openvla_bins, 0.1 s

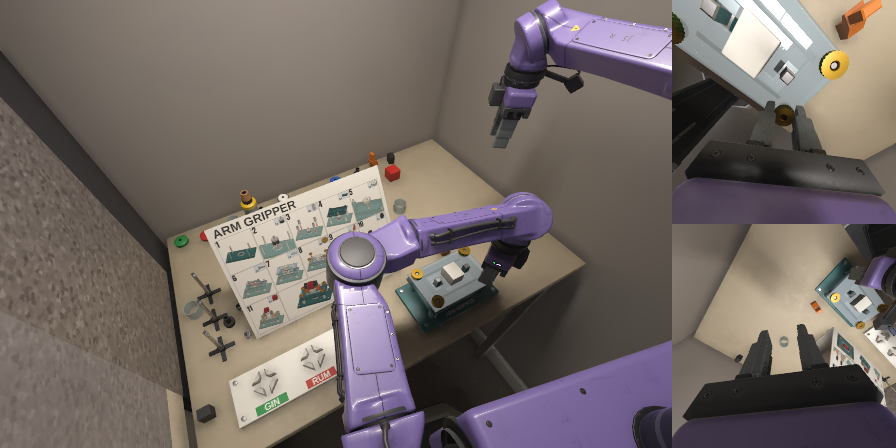R 367 -197 689, 7 64 76, -22 76 -61, 37. L 361 118 726, 6 64 77, 56 -66 50, 27. Base. Camera 747, -7 -64 -77

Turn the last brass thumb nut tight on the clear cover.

128 128 128 128 128 128 101 128 128 128 131 155 160 0 128 128 128
